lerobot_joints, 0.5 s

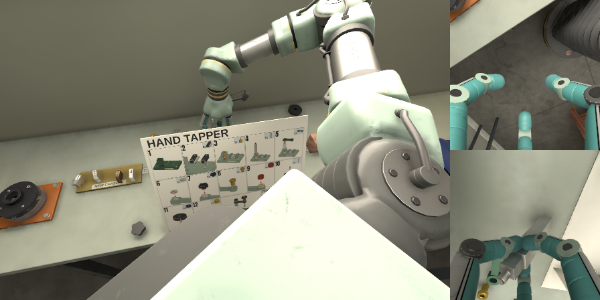R joints 100 58 -125 105 -112 74 74, 454 -358 104, 0 0 -100, -66 75 0, 15, tips 0 -11 142, 7 -1 141, -25 13 146. L joints 123 61 -109 126 -106 108 -93, 376 286 319, 0 0 -100, -51 -86 0, 59, tips 0 37 146, 32 -18 147, -33 -19 147. Torso joints 484. Base. Head -42 54. Camera 81 -50 650, 43 -39 -81, -67 -74 0
{"right_j1.pos": 100.0, "right_j2.pos": 58.1, "right_j3.pos": -125.1, "right_j4.pos": 105.0, "right_j5.pos": -112.4, "right_j6.pos": 73.7, "right_j7.pos": 74.0, "right_grip.pos": 10, "right_thumb_x.pos": 0.0, "right_thumb_y.pos": -11.0, "right_thumb_z.pos": 142.4, "right_index_x.pos": 6.8, "right_index_y.pos": -0.6, "right_index_z.pos": 141.3, "right_middle_x.pos": -25.2, "right_middle_y.pos": 12.9, "right_middle_z.pos": 146.3, "left_j1.pos": 123.0, "left_j2.pos": 60.6, "left_j3.pos": -109.2, "left_j4.pos": 126.0, "left_j5.pos": -105.9, "left_j6.pos": 107.7, "left_j7.pos": -92.7, "left_grip.pos": 41, "left_thumb_x.pos": 0.0, "left_thumb_y.pos": 37.2, "left_thumb_z.pos": 146.3, "left_index_x.pos": 32.4, "left_index_y.pos": -18.5, "left_index_z.pos": 146.6, "left_middle_x.pos": -32.7, "left_middle_y.pos": -19.1, "left_middle_z.pos": 146.7, "t1.pos": 484.3, "forward.pos": 0.0, "left.pos": 0.0, "turn_left.pos": 0.0, "pan.pos": -41.9, "tilt.pos": 54.0}

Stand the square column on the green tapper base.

{"right_j1.pos": 101.2, "right_j2.pos": 61.2, "right_j3.pos": -125.6, "right_j4.pos": 113.4, "right_j5.pos": -116.5, "right_j6.pos": 75.3, "right_j7.pos": 79.6, "right_grip.pos": 1, "right_thumb_x.pos": -1.0, "right_thumb_y.pos": -11.6, "right_thumb_z.pos": 142.7, "right_index_x.pos": -0.4, "right_index_y.pos": 8.2, "right_index_z.pos": 140.8, "right_middle_x.pos": -4.9, "right_middle_y.pos": 4.4, "right_middle_z.pos": 137.3, "left_j1.pos": 123.0, "left_j2.pos": 60.6, "left_j3.pos": -109.2, "left_j4.pos": 125.9, "left_j5.pos": -105.9, "left_j6.pos": 107.7, "left_j7.pos": -92.8, "left_grip.pos": 41, "left_thumb_x.pos": 0.0, "left_thumb_y.pos": 37.3, "left_thumb_z.pos": 146.2, "left_index_x.pos": 32.5, "left_index_y.pos": -18.5, "left_index_z.pos": 146.5, "left_middle_x.pos": -32.3, "left_middle_y.pos": -19.1, "left_middle_z.pos": 146.6, "t1.pos": 484.3, "forward.pos": 0.0, "left.pos": 0.1, "turn_left.pos": 0.0, "pan.pos": -41.9, "tilt.pos": 54.0}
